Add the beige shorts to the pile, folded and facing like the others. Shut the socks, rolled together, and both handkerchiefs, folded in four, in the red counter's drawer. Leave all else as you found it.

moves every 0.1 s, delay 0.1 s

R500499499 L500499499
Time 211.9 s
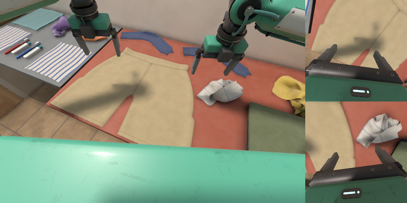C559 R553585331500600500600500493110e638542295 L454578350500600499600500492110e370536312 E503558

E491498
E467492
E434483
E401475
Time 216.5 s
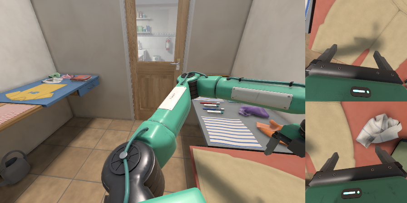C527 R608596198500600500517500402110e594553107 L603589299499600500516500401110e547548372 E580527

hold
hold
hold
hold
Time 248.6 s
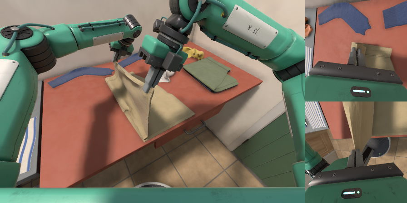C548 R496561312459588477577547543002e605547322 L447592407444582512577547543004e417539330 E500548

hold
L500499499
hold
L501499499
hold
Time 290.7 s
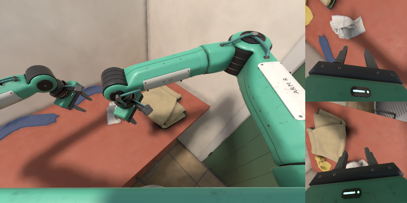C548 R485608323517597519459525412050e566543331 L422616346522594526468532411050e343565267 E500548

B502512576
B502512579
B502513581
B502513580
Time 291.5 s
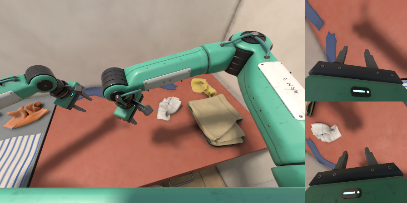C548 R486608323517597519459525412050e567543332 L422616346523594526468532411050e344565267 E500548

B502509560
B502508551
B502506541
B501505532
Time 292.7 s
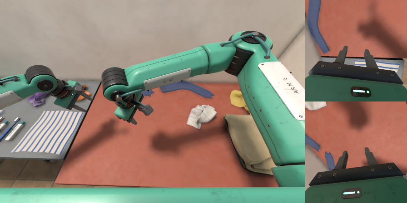C548 R485608323517597519459525412050e567543332 L422616346522594526467532411050e343565267 E500548

R501508499e500510500 L501508499e501509502
R501516499e500518500 L501516499e500519501
R501522499e500524500 L501522499e500525501
R501526499e500526501 L501526499e500524502
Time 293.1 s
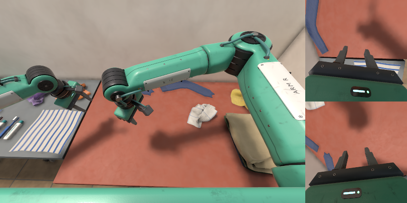C548 R485608323517597519459525412050e567544332 L422616346522594526467532411050e343565267 E500548

R501527499e500526501 L501526499e500525501
R501523499e500523500 L501522499e501523501
R501520499e500523500 L501520499e501522501
R501515499e500519500 L501515499e500520502
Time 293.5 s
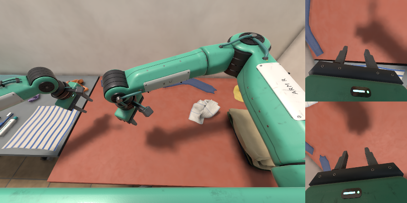C548 R485610323517597519459525412050e567544332 L422618346522594526467532411050e343565267 E500548

R501509499e500513500 L501508499e500515502
hold
hold
hold
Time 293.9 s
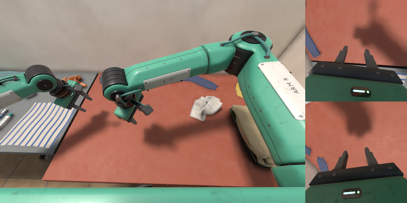C548 R485608323517597519459525412050e567543332 L422616346522594526468532411050e344565267 E500548

L501500499
hold
R505499501500499500500 L502498501500499500500
R510497504499498500500 L504496503499497499500
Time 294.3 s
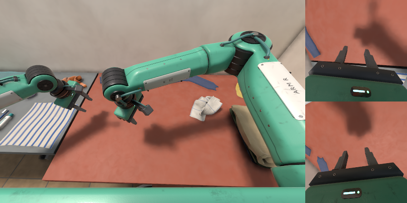C548 R485608323517597519459525412050e567544332 L422616346522594526468532411050e343565267 E500548

R517495508498496499500 L508494507498494499500
R523494512498494499500 L510493510497491498500
R530493516497493499500 L513491514497488498500
R536492519496491499500 L515489516496486497500
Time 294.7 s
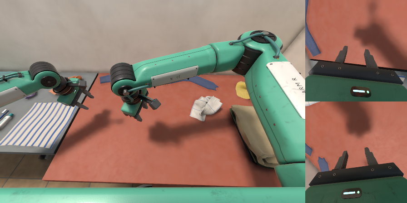C548 R492606327517597518464523410050e574543331 L425615349522594525476530408050e345566272 E500548

R538493520496490498500 L518489518495485497500
R538493521496490498503 L519490518495485497503
R537494521496490498500 L519492518495485497500
R537495521496490498500 L519492519495484497500
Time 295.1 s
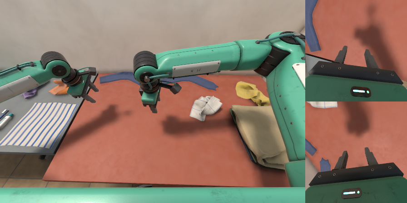C548 R507603335517597515478518404053e591543328 L431611357521595523497524403053e351567283 E500548

R536496520496490498500 L520492518496484497500
R536496521495490498500 L522493518496485497500
R535497520496490498500 L522494518495485497500e520498527
R534498520496490498500 L522495518495485497500
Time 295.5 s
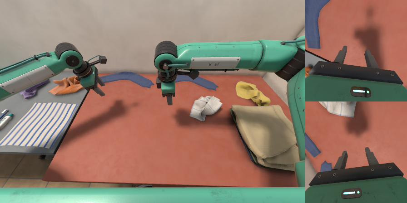C548 R522602345518598511493512401053e605543322 L440608365520596521521516404053e358567295 E500548

R534498521496490498500 L523496518495484497500
R533498521496490498500 L524497518495484496500
R532498520496490498500 L525497518496485496500
R531499520496490498500 L525497517496485497500
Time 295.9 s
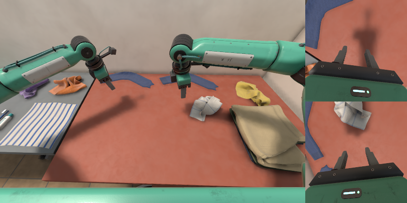C548 R537601354519598507508506401053e614544317 L449606373520596517544507411053e367567305 E500548

R530499520497490498500 L525498518497485497500
R529500521498490498500 L525499519499485498500
R527500521500490498500e510499493 L526500519500484498500
R528501521501490498500e508499494 L526500519502484499500
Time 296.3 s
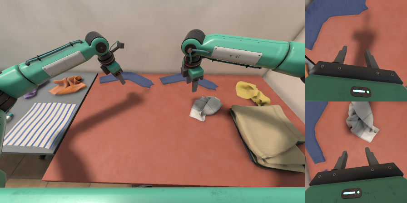C548 R550601363521598505524500403053e619545314 L460606382520596517563501423053e378567314 E500548

R527502521502490498500 L527501519503484499500e526498517
R527504521502490498500 L528502519503484499500
R526506521502490498500 L529503519503484499500
R526507521502490498500 L530505519503483499500
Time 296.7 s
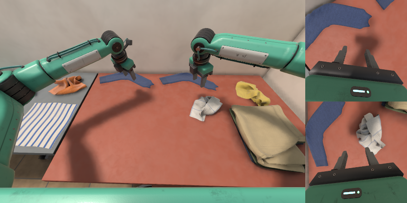C548 R561603373522597510538501407053e624545310 L472607390516596525580502440053e389567322 E500548

R525508521502491498500 L530506519503483499500
R524509520501491498500 L531506519503484499500
R523510520502490498500 L531507519503484499500
R523510520502490498500 L532508518503484499500e542501513
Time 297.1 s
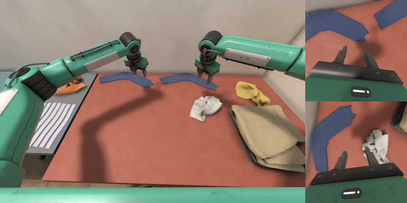C548 R572607382523596515551501414053e626548308 L485610399510594532593503462053e404568328 E500548

R523511520502490497500 L533509518504484499500e543500511
R522513521502490497500 L534509518504484499500
R520514520502490498500 L534510518503484499500
R520514520502490498500 L535511518503484499500
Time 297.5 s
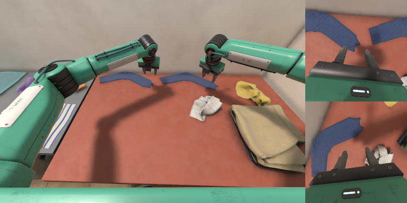C548 R582612391524595521563501423053e628550307 L500614407503593537599503486053e422568333 E500548

R520515520502490498500 L536512518503484499500
R519516520501490498500 L536514517503484499500
R516514518501491498500 L533513515503485499500
R513512515502493498500 L528511513503488499500
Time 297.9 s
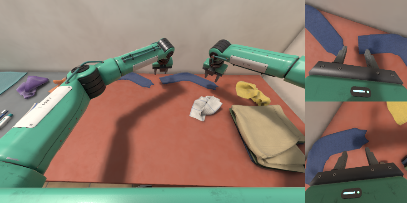C548 R591619400523594526574500433053e628554307 L515619415494591540599502510053e447569333 E500548

R509509511502494499500 L522509510502490499500
R506506508501496499500 L515507507502493500500
R503503505501498499500 L509503503501496500500
hold
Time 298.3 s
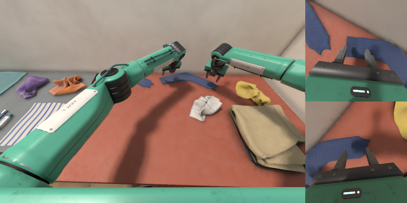C548 R596624406522593529580500440053e627556308 L526624421488590542597501526053e470569328 E500548

hold
hold
hold
hold
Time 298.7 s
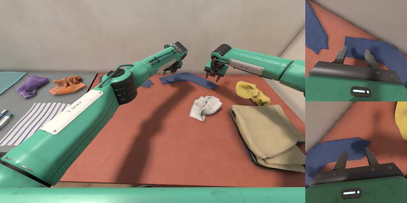C548 R596624407522593530580500441053e627557308 L527624421488590542596500527053e473569326 E500548

hold
R498498499
hold
R498498499
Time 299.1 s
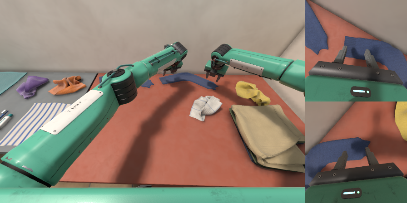C548 R596624407522593530580500440053e627557308 L527624421488590542596501527053e473569326 E500548

hold
hold
R499503499 L498504498
R499508499 L497509498
R500514500 L496515499
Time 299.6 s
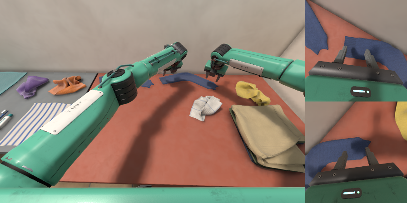C548 R596625407522593530580500440053e627557308 L527625421488590542596500527053e474569326 E500548

R500516501 L494517500
R500519501 L495520499
R500518500 L495519498
R500514500 L496515498
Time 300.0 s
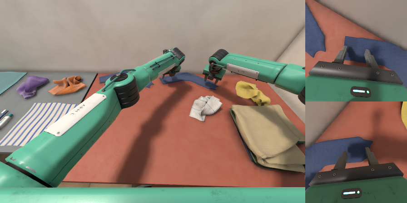C548 R596632407522593530580500440053e626560309 L525633422488590542596501527053e476573325 E500548

R500510500 L496510497
R499504499500499500500 L497505496
hold
hold
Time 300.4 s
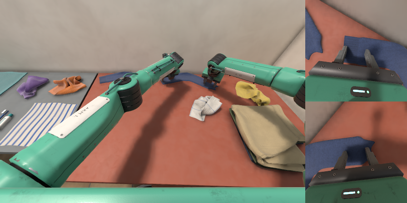C548 R597637408522593530581500441053e625563310 L525637423488590542596500527053e478575324 E500548

hold
R500501499500500500491 L497503497500500499491
hold
hold
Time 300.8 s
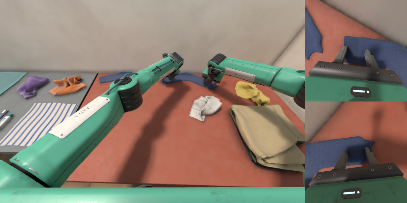C548 R597637408522593531581501441044e625563310 L525637423488590543596500527050e477575324 E500548

R499501500499500499497
hold
hold
R500501499500500500491 L498503498500499500490
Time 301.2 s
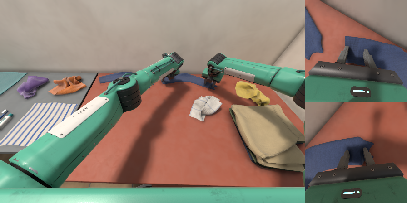C548 R596637408522593530581500441041e625563311 L525637423488590543596500527044e477575325 E500548

L498503498500499500490
R500501499500500500497 L498503497499500499497
R500501499
L497503497500500499497
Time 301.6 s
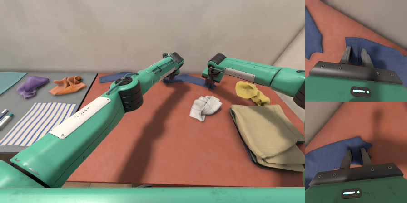C548 R596637408522593531581500441030e625563310 L525637423487590542596501527033e478575324 E500548

hold
R500501499499500500490 L498503497500500500490
hold
hold
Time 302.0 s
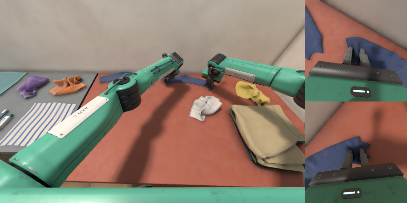C548 R597637408522593530581500441020e625563310 L525637423488590543596500527021e477575324 E500548

R500501499500501499490 L498503497499500499490
R500501499500501499490 L498503497499500499490
R500501499500500500495 L497503498500500499494
R500501499500500500495 L497503498500500500494
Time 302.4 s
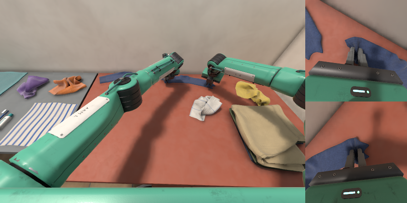C548 R596637408522593530580500441011e625563310 L525637423488590542596500527011e478575324 E500548

hold
hold
hold
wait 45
R498497500 L497498497
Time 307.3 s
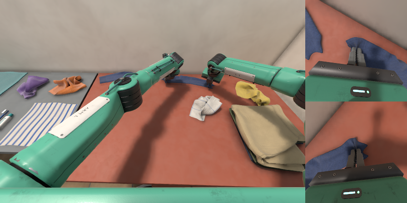C548 R596637408522593531581501441004e625563310 L525637423488590543596500527004e478575324 E500548

R495492500e496494503 L496493497
R491484501 L496485497
R487477501 L496477496
R483474501 L495473495e490486507
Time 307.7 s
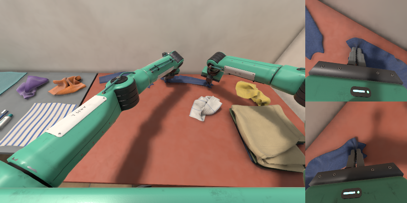C548 R594634408522593530580500441004e624560310 L525635422488590542596500527004e474574325 E500548

R480473502 L495473496e491486505
R478477502 L494476498
R476482502 L493483498
R474487502 L488487498
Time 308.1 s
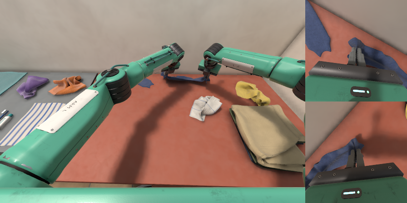C548 R587623410522593530581500441004e621556313 L523624422488590542596500527004e468569328 E500548

R471489503501500499500 L484489499
R469489502 L477489500
R469490501 L473490500
R467491501501500499500 L468491501
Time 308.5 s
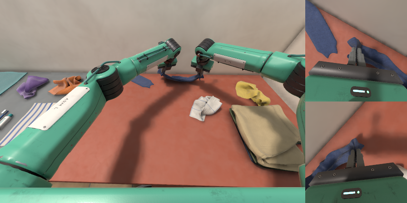C548 R575619411523592531580500441004e615554317 L517620422488590542596500527004e459568331 E500548

R466492502 L465492501e468497504
R465493502 L462493501
R464493501501499500500 L460493502
R464494501 L459494502
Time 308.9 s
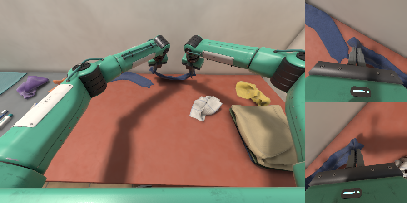C548 R561616412524592531580500441004e606553322 L503616423488590542596500527004e443567333 E500548

R464494501501500499500 L458495502
R464495501 L459496502
R465496502502500499500 L460496502e472499497
R466498502 L462497502e475498497
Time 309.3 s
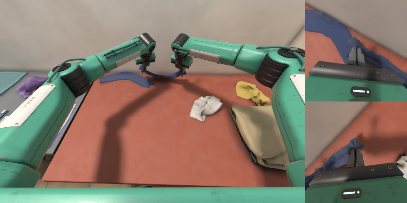C548 R546614413524591533581500441004e595552326 L485615425488590542596500527004e428568333 E500548

R467498501 L464498502e477499496
R467499501501500500500 L466499502
R467500502 L467499502
R467500502501500499500 L467500502499499499500
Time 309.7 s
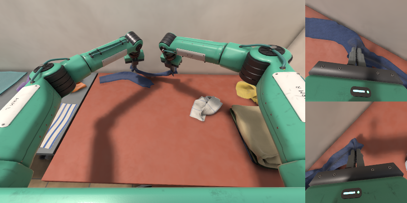C548 R532613415525591534581500441004e584552330 L470614426488590542596500527004e417566331 E500548

R467501502501500499500 L468501502
R468502502 L468502502
R469502502501500500500 L468503501
R469502502502500500500 L468503502
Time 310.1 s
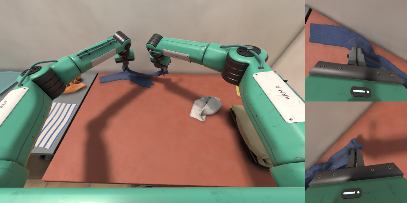C548 R517614416526590535580500441004e570553332 L456615428489590541596500527004e408568329 E500548

R468503501 L468503502499500500500e489500496
R468504501501500499500 L468504502e490498497
R468505502501499499500 L469505502e491502497
R468506502 L467506502
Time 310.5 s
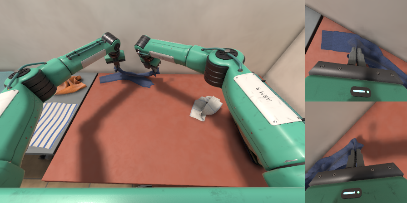C548 R503616418527589536580500440004e555556332 L442617429489591540596500527004e401568326 E500548

R470506502502500500500 L469506502499500500500
R474505501 L472505502
R479505501 L479504502
R485503501 L484503501
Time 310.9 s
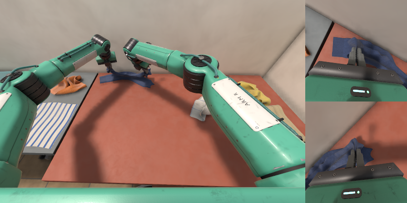C548 R490619419527589537581500441004e537560329 L428620431489591539596500527004e396570324 E500548

R489502499501500499500 L489502500
L494501499
R500499497
hold
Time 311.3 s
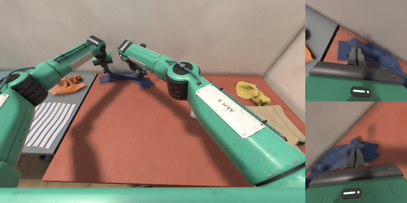C548 R484621420528588538581499441004e526563325 L423622432489591539596500527004e395570323 E500548

hold
hold
hold
hold
L501498498
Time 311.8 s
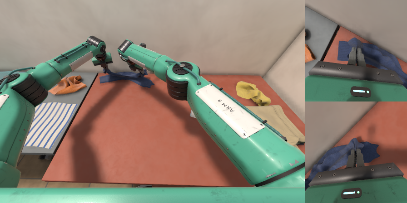C548 R484621421528588538581500441004e525563325 L423622432489591539596500527004e394571323 E500548

L500498498
hold
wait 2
R502501496 L501501498
R502504496 L501503497
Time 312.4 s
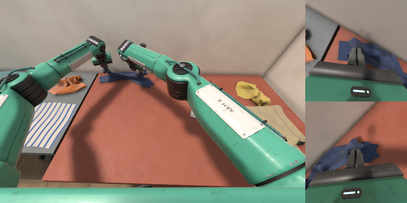C548 R484621421528588538581500441004e525563325 L423622431489591539596500527004e394571323 E500548

R502507496 L501507496
R502509496 L501509495
R502512495 L500512494
R502515495 L500514494
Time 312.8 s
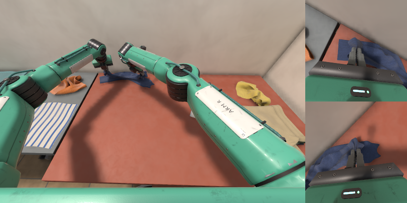C548 R484624420528588538581500441004e526564325 L423625430489591539596500528004e393572322 E500548

R501516494 L500516493e499506498
R501515494 L501515494
R502513495 L501512494
R502511496 L501511495
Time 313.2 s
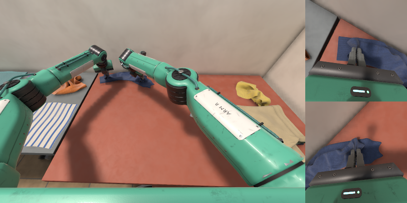C548 R484632419528588538581500441004e526568325 L422633428489591539596500528004e392575321 E500548

R502507496 L500508496
R502505495500500500516 L499506496500500500516
R506502494 L496502496
R509500492500500501528 L492500496500500500533
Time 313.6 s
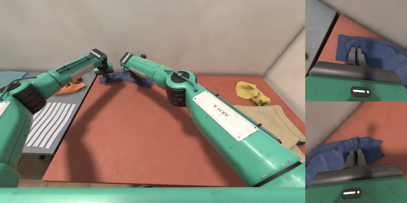C548 R484635418528588538581500441019e525570324 L422636427489591539596500527016e391577320 E500548

R512498492 L491498496
R511498492500500500517 L492498496500500500516
R510498492 L491498496
R509498492 L491498496
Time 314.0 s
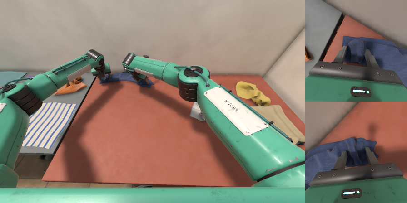C548 R488635415528588538581500441055e536568328 L418636425489591539596500527054e388577318 E500548

R508494492 L495495497
R508489492 L499490498500500500503
R509483490 L501484499
R511478488500500500504 L501481499
